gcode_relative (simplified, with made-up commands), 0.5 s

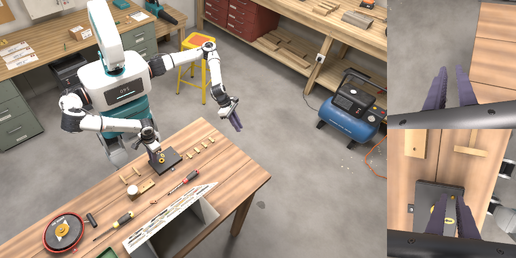R 410 -18 937, 0 0 -100, -99 -13 -1, 19. L 531 467 981, 52 25 -82, 43 -90 0, 18. Base. Camera 1171 -279 2103, -53 36 -77, 56 83 0

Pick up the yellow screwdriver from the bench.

T1 G91 G1 X42.3 Y-56.2 Z54.4 A6.2 B1.1 C40.2 S57.5
